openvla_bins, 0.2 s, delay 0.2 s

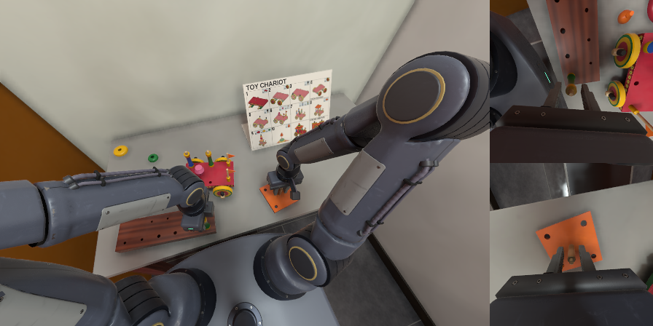R 134 105 697, 0 57 82, -98 19 -12, 29. L -129 175 568, 0 57 82, 6 -82 57, 38. Base. Camera 669, 0 -57 -82

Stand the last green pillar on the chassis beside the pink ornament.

128 128 128 128 128 128 0 128 128 128 128 128 128 1 128 128 128
